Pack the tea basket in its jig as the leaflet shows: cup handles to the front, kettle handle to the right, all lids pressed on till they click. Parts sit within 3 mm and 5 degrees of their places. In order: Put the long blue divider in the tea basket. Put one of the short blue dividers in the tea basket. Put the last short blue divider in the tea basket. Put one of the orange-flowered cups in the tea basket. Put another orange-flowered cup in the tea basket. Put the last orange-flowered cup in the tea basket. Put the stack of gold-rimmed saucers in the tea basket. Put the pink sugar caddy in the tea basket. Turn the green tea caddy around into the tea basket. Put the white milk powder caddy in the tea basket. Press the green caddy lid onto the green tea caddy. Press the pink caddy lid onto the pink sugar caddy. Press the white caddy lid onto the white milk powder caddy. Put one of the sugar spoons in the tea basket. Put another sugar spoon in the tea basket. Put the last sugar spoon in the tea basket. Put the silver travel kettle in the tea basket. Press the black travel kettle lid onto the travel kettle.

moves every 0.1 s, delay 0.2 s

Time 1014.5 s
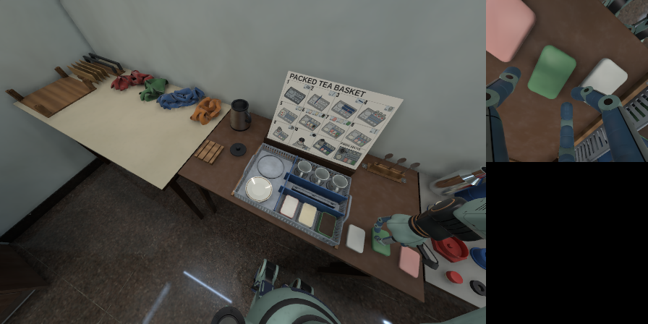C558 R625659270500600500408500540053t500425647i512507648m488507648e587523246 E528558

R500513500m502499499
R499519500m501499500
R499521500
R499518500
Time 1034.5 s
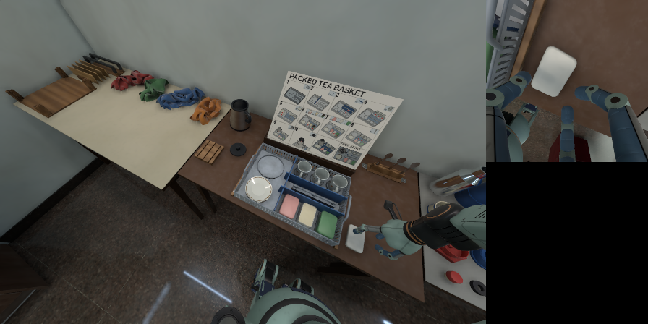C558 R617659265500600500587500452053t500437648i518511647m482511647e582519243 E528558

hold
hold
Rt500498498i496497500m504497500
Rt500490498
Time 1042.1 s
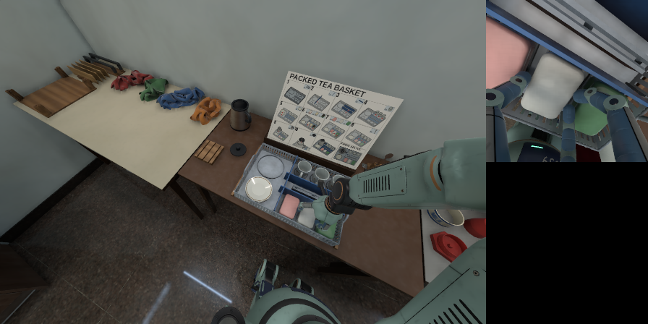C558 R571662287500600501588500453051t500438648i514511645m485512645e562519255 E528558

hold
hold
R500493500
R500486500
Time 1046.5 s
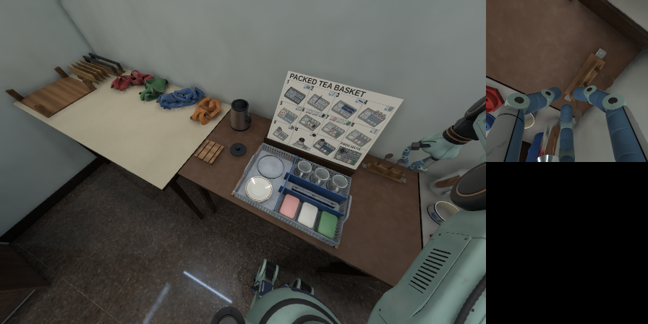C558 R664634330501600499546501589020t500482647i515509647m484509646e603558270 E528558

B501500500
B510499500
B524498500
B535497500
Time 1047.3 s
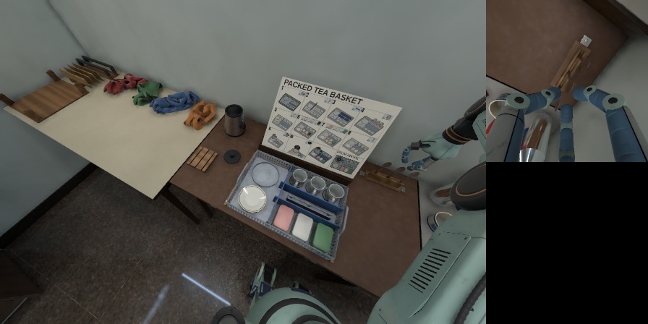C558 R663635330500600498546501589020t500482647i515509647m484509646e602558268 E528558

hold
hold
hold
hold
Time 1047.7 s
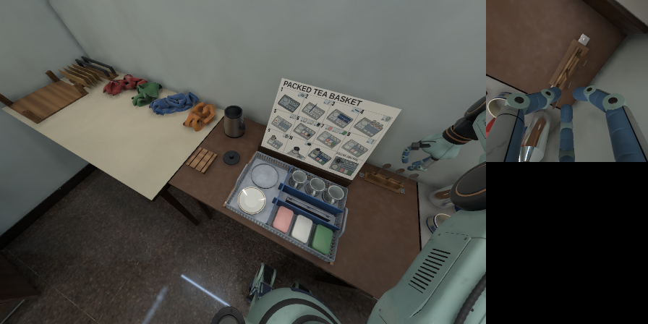C558 R664634330501600499546501589020t500482647i515509647m484509646e603558270 E528558

hold
hold
hold
R501507501
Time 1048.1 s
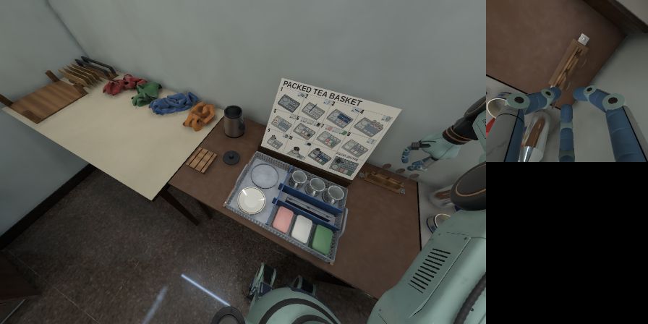C558 R664634330501600499546501589020t500482647i515509647m484509646e603558270 E528558

R501514501499500501500
R501520501
R501521501
R500519500
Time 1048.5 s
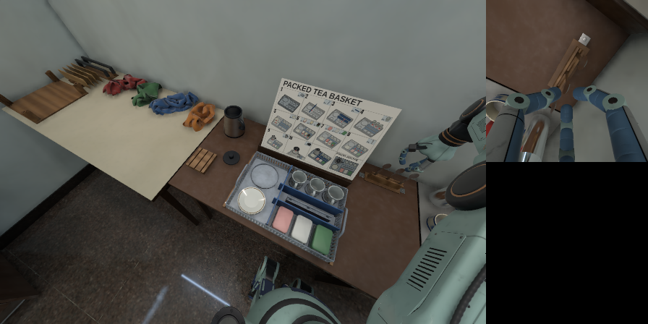C558 R664639330500600498546502589020t500482647i515509647m484509646e604562271 E528558

R500513500
R500507500
hold
hold
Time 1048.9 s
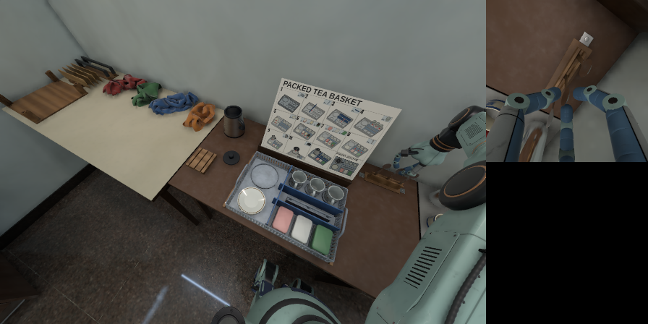C558 R664645330500600498546502589020t500482647i515509647m484509646e604564272 E528558

hold
hold
hold
R500500499
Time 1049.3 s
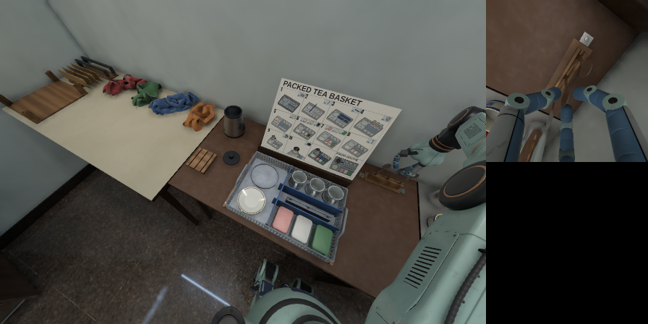C558 R664645330500600498546502589020t500482647i515509647m484509646e604564272 E528558

hold
hold
hold
Rt500505500i496497500m504498500
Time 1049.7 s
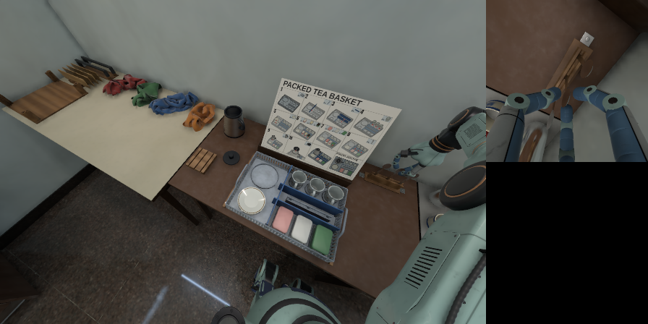C558 R664645330500600498546502589020t500482647i515509647m484509646e604563271 E528558

hold
Rt500505500i496497500m504498500
Rt500505500i495497500m504498500
Rt500505500m504498500
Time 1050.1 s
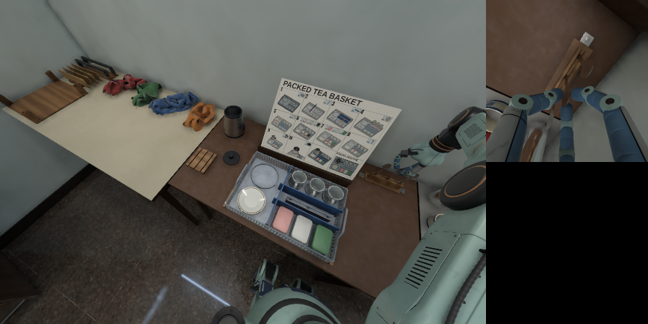C558 R664645330500600498546502589011t500487647i512507647m488507646e604563271 E528558

Rt500505500i495497500m504498500
Rt500501500i499499500m501500500
Rt500506496i491495494m508495495
Rt500513492i483490488m516490489
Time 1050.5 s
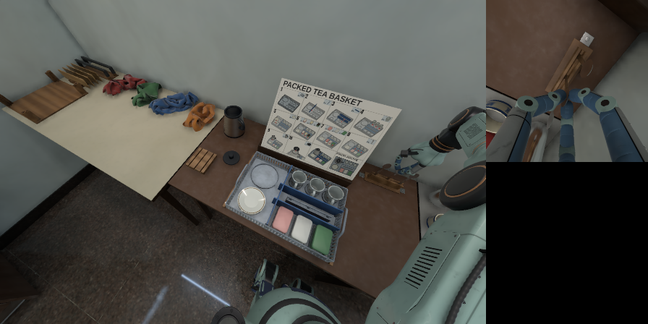C558 R664645330500600498546502589005t500490647i509506648m490506647e604563271 E528558

Rt500517489i479487484m520487485
R500494500t500517490i482487487m517488487
R500485500i483487487m515488488
R499472499i484487487
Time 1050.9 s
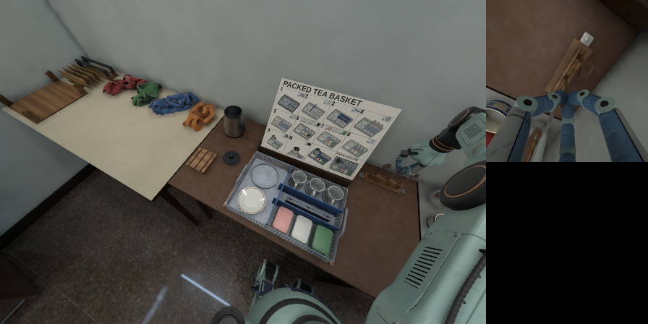C558 R664645330500600498546502589000t500491646i506505645m494505645e604563271 E528558

R498459498
R489457494
R475463486
R462475480
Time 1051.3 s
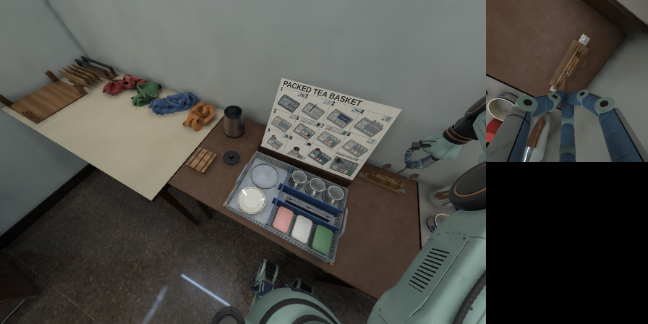C558 R662629329500600498546502589000t500491646i506505645m494505645e601555269 E528558

R455485476i484486487m514487489
R454493474
R454497475500500501500
R454500475
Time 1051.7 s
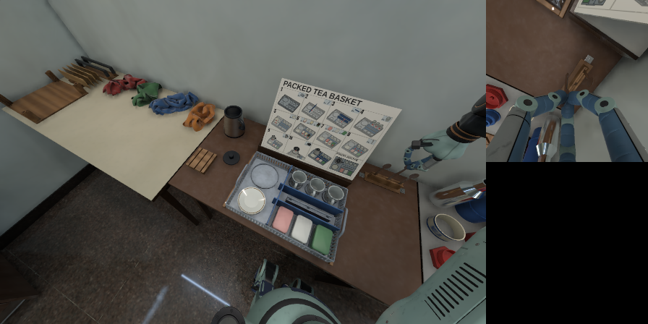C558 R644622319500600498546501589000t500491646i506505645m494505645e588532259 E528558

R453500474i485486488m513487489
R452500474500500500500
R453500475
R453501475500500501500
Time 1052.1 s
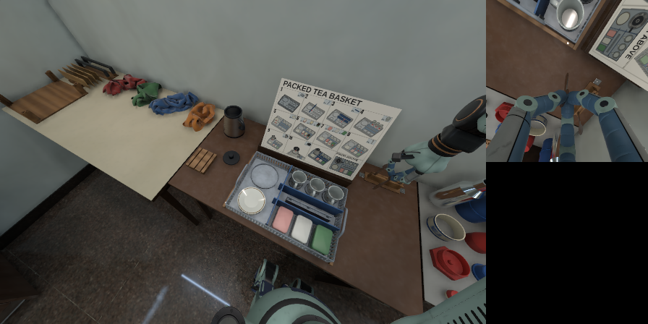C558 R623622308501600499546500589000t500491646i506505645m494504645e575519248 E528558

R453502475i486485488
R454504475500500501500
R453507475
R457513477500500501500
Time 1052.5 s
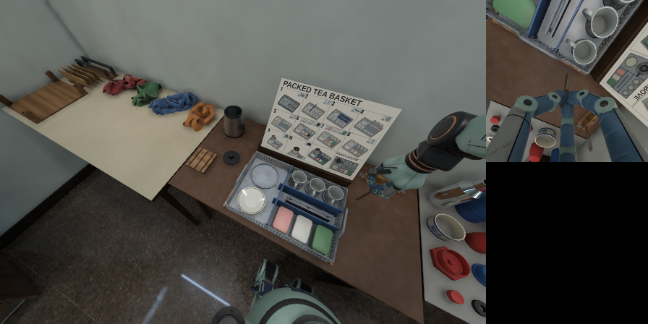C558 R602623297501600500546500589000t500491646i506504645m494504645e563510237 E528558

R462520479t500518489m512487490
R473523485
R485521492
R495515498t500515491i490486491m509489493
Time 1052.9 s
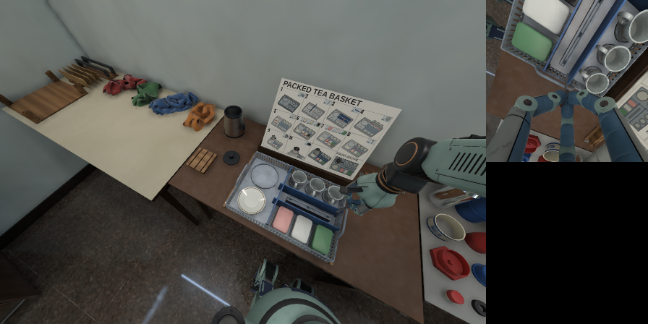C558 R586630289501600500546500589000t500491646i506504645m494504645e558508232 E528558

R499507500t500513492i493488493m505491495
hold
Rt500515491
Rt500517491i493489494
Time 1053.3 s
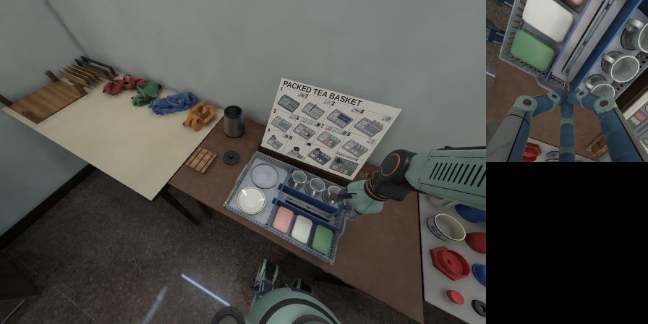C558 R584634288500600500546500589001t500490646i506504645m494504645e559509234 E528558

R500500501499498501500
R500501503497495502500
R500502504496495501500t500515491m504491495
R500503503
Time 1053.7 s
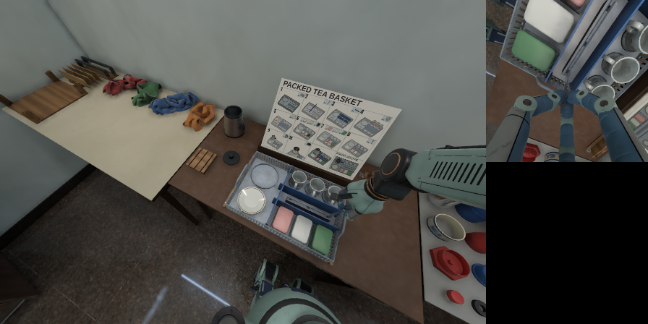C558 R584635288499600498543503590001t500490646i506504645m493504645e560509235 E528558

R500504501
R500505499
R500506500
R500506500
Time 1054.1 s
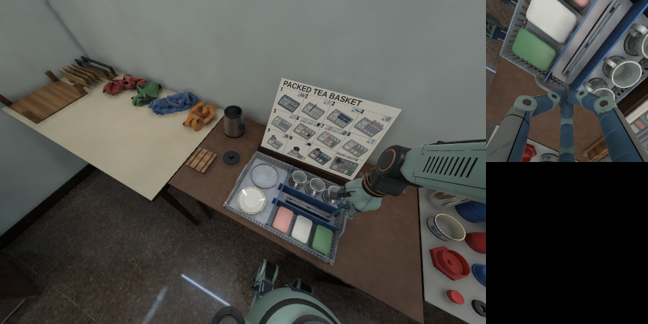C558 R584636289498600496541505591001t500490646i506504645m493504645e560510238 E528558

R500505500
R500505500
R500506500
R500506500t500516491i494489494m504491496
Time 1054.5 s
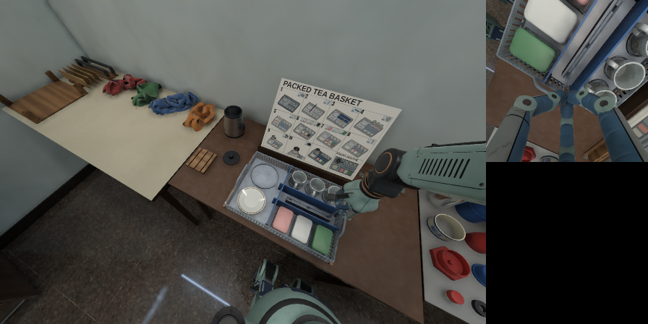C558 R584639289498600496541505591001t500490646i506504645m493504645e561511239 E528558

R500505500
R500505500
R500506500
R500506500
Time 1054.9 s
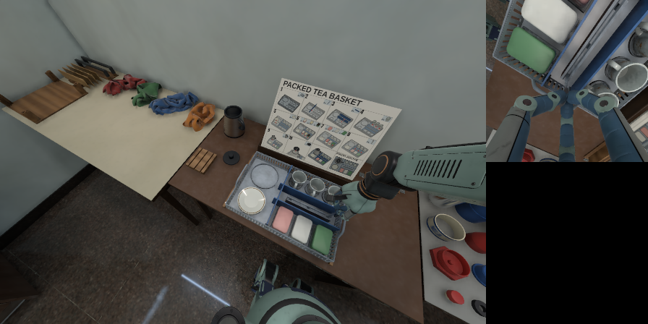C558 R584641289499600496541505591001t500490646i506504645m493504645e562512241 E528558

R500506500
R500506500
R500505500
R500505500
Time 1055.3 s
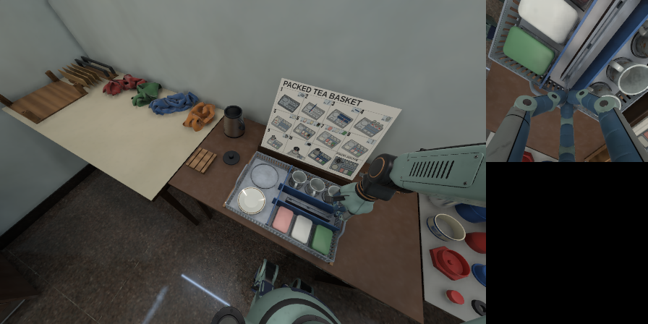C558 R584644289498600496541505591001t500490646i506504645m493504645e563513243 E528558

R499506500
R499505500
R500502500
R500500500t500517490i492487493m506489495
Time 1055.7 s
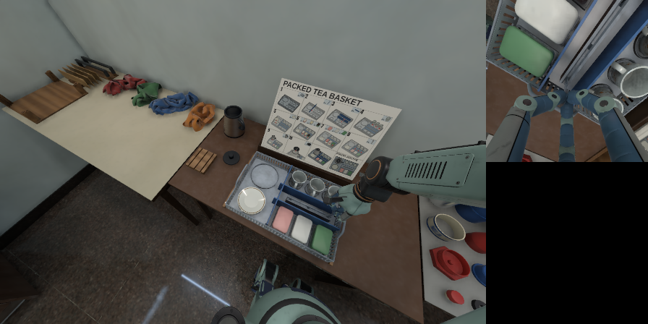C558 R584646289499600496541505591001t500490646i506504645m493504645e563513244 E528558

Rt500518489i491487492m507488494
hold
Rm506489494
hold
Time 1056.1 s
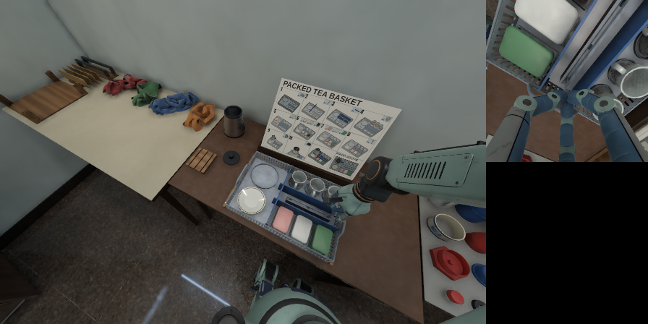C558 R584646289499600496541505591000t500490646i506504645m494504645e563513244 E528558

hold
Rt500513493i493492495m505494496
Rt500504498i498497499m501498499
Rt500499500i501501500m499501500
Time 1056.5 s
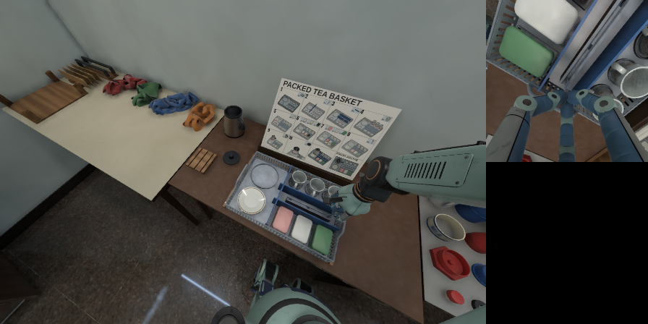C558 R584646289499600496541505591000t500490646i506504645m493504645e563513244 E528558

Rt500497500i503501500m497501500
Rt500495500i506503500m495502500
Rt500493499i509504500m492504500
Rt500495500i507503501m494503501
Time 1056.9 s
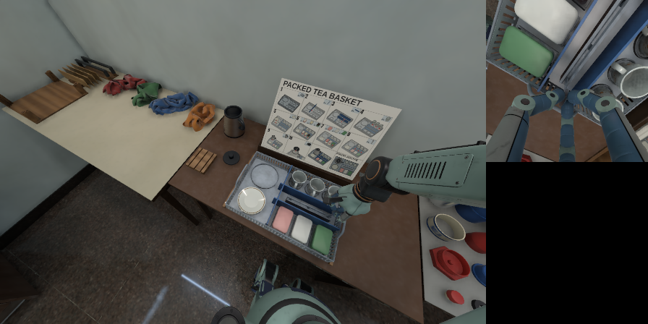C558 R584646289499600496541505591007t500487647i509506646m491505645e563513244 E528558

Ri504502501
Rm498501501
hold
hold
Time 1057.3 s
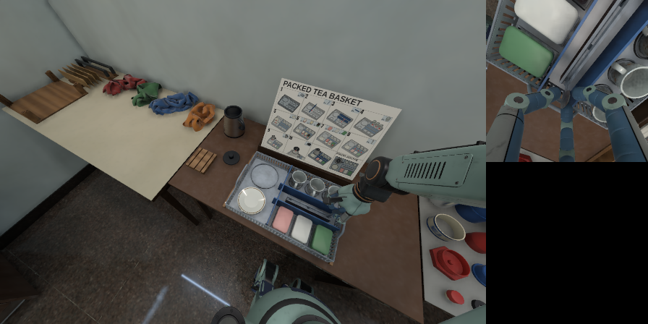C558 R584646289499600496541505591019t500482646i515509646m485508646e563513244 E528558

hold
R500490500
R501479500
R502468499
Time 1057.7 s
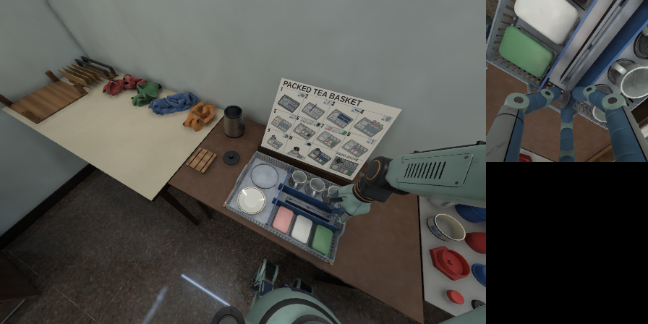C558 R584644289499600496541504591020t500482647i515509647m485509646e563513243 E528558

R505461501
R519466508
R534477513
R543489517500501500500
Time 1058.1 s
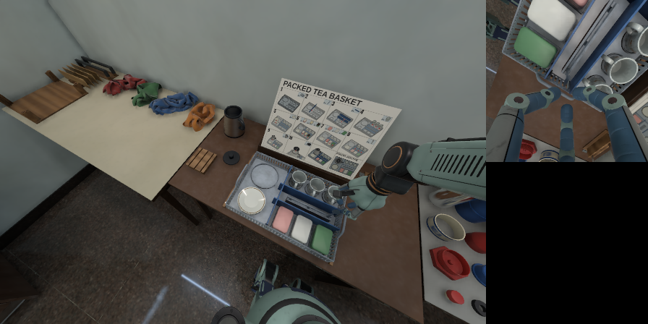C558 R588629291499600496541504591020t500482647i515509647m485509646e560509235 E528558

R546497519
R546500519500501499500
R547500519
R548501519
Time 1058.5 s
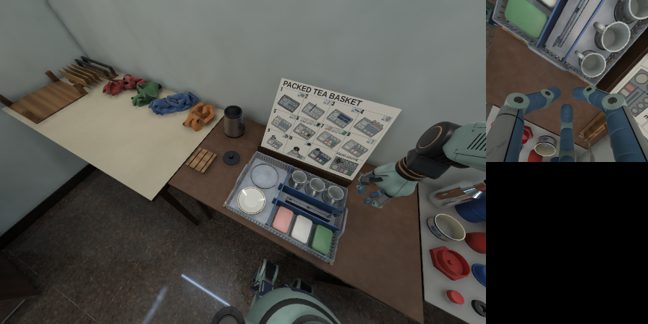C558 R607626298498600496542504591020t500482647i515509647m485509646e568513242 E528558

R547501518501501499500
R546500518
R546500518
R546501519501501499500
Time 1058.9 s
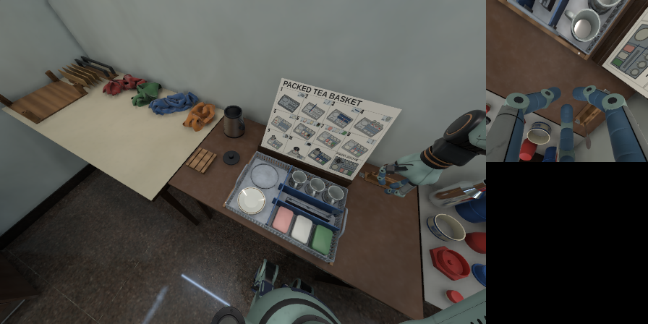C558 R628626306498600497543504590020t500482647i515509647m485509646e579522251 E528558

R547501519
R547500519
R547500518
R546501518501501499500
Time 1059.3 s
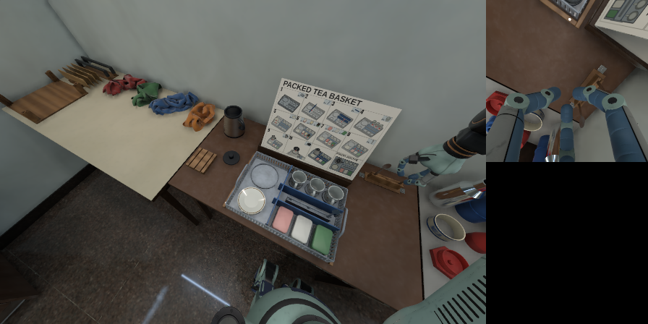C558 R649626314498600497544503590020t500482647i515509647m485509646e591534259 E528558

R546502519
R542508517501501498500
R536515515
R522517509
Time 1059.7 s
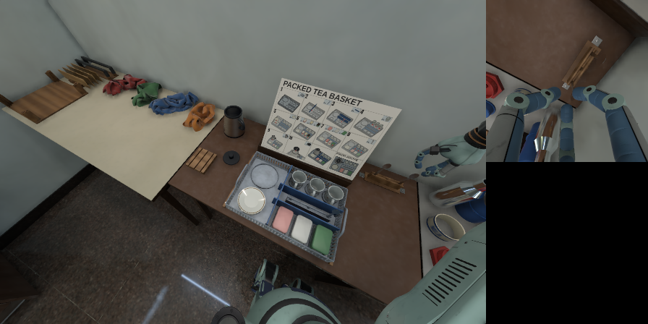C558 R669628321499600498545502589020t500482647i515509647m485509646e605554265 E528558

R509516504
R502509501
R500504501
hold
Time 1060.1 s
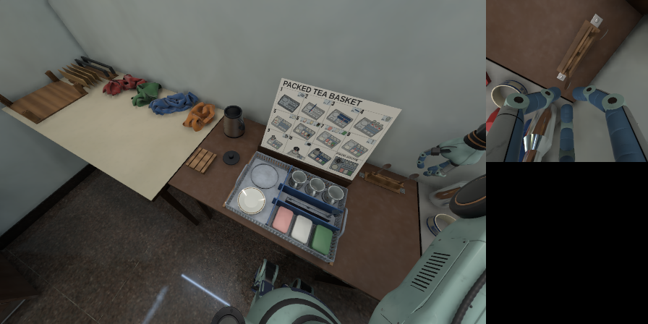C558 R675634324500600498545502589020t500482647i515509647m485509646e609566268 E528558

hold
R500506500
R501513501499501501500
R501519501
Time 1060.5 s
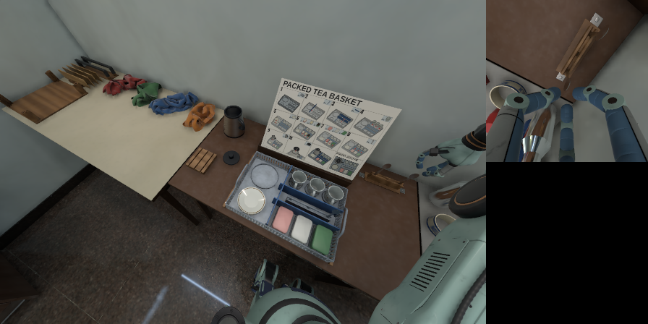C558 R675635324500600498545501589020t500482647i515509647m485509646e609566268 E528558

R501522501
R500519500
R500513500
R500506500
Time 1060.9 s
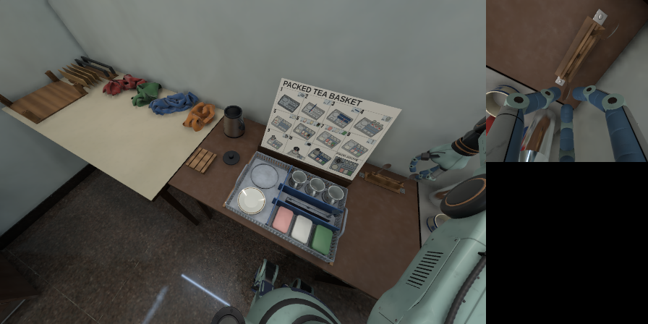C558 R675644324499600497546503589020t500482647i515509647m485509646e611571269 E528558

hold
hold
Rt500505500i496498500m504498500
hold
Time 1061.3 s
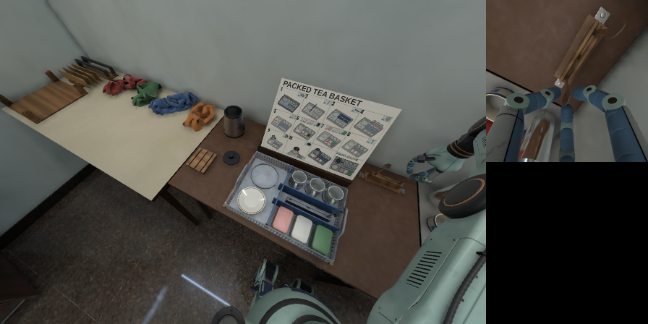C558 R675645324499600497546503589020t500482647i515509647m485509646e611571269 E528558

Rt500505500i496498500
Rt500505500i495497500m504498500
Rt500505500m504498500
Rt500505500i495497500m504498500
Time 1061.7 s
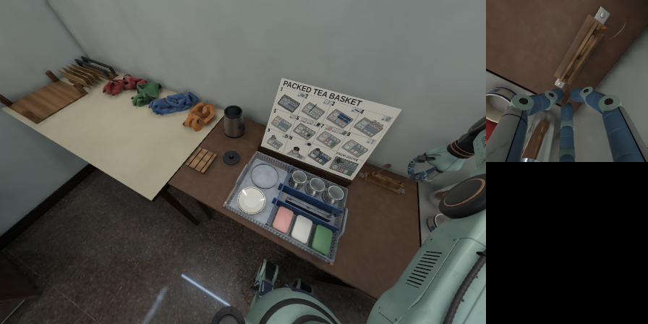C558 R675645324499600497546503589009t500488647i511506647m489507646e611571269 E528558

Rt500501500i499499500m504497500
Rt500504497i494496496m505497497
Rt500511494i486492491m512492492
Rt500517490i480488485m518489486
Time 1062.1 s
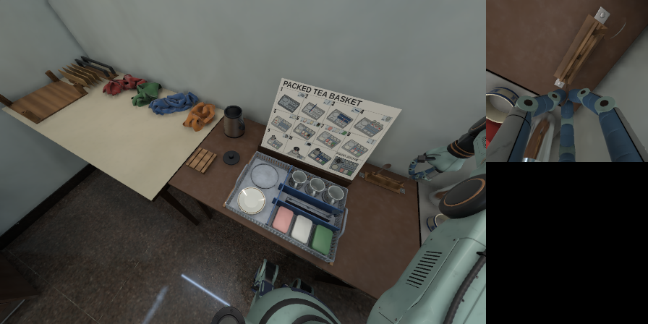C558 R675645324499600497546503589004t500490647i508505647m492505647e611571269 E528558

R500499500t500518490i481488486m518488487
R500490500m516488488
R500479500i482487487
R498466499t500512493i488490492m509491493
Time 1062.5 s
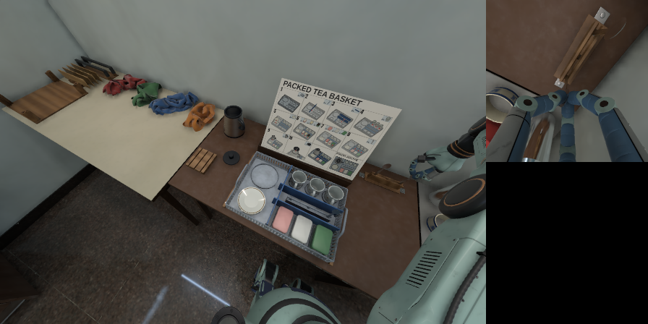C558 R675644324499600497546503589000t500491646i506505645m494505645e610571269 E528558

R495457499
R482459496
R466469491500500500500i488490491
R455479488t500514493i488489491
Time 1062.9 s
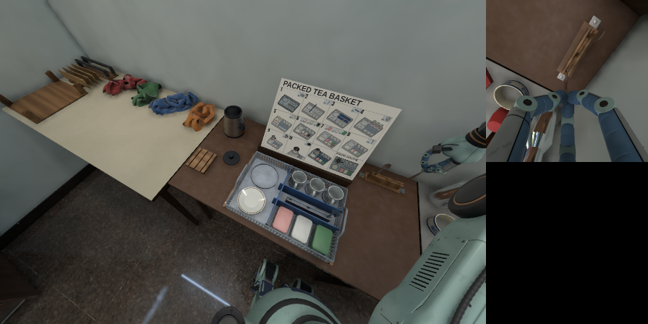C558 R672628324499600498546502589000t500491646i506505646m494505645e607561267 E528558

R450489487t500515491i486488489m512489491
R450496487t500517490i484487487m514488489
R450499486500500501500t500518489i483486486
R449500486m514487489
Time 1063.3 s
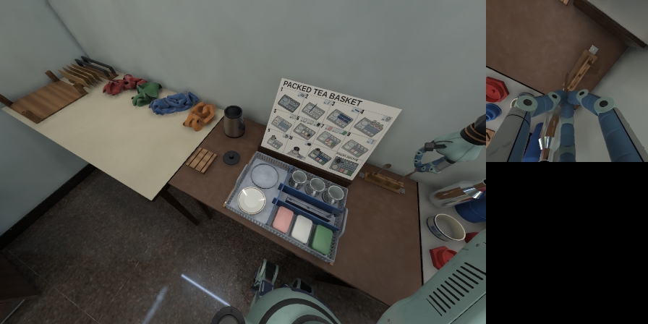C558 R651622318500600498546502589000t500491646i506504646m494504645e592536260 E528558

R449500486i484486487
R449500487
R449500487500500501500
R450499487
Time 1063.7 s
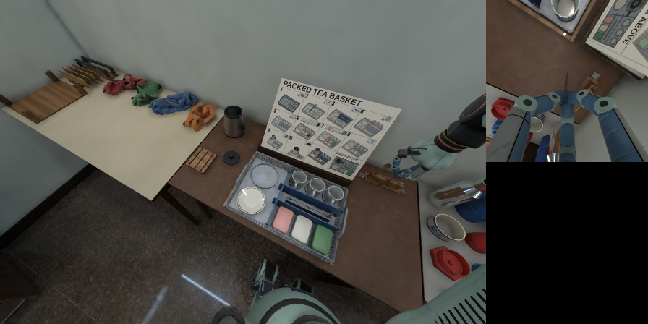C558 R628622313500600499546501589000t500491646i506504645m494504645e578522252 E528558

R449499487
R450500487
R449501487500500501500
R450501487i485485487m513487489
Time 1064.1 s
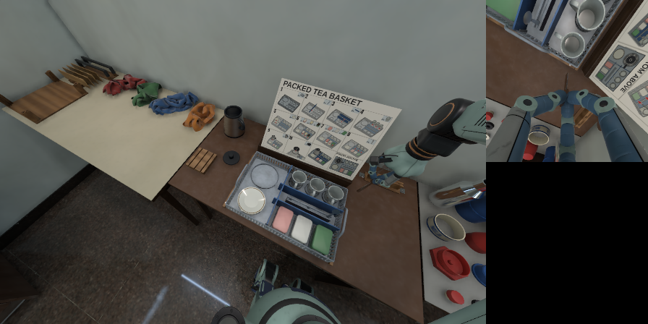C558 R606622307500600499546501589000t500491646i506504645m494504645e567514244 E528558

R450503487
R450506487
R451510487501500501500
R456516489
